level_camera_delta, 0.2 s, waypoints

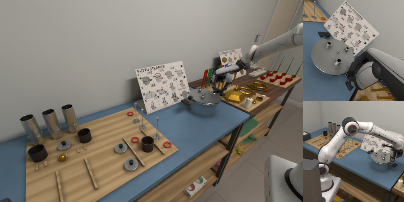R 478 439 925, 0 100 0, -81 0 58, 21, tips 21 45 177, 34 86 179, 9 88 178, -14 57 94, -30 55 84. Base. Camera 571, 1 50 86, 100 -2 0

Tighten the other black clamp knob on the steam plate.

R500500500500500500482t503528490i498489495m500486494r500500496l501501496
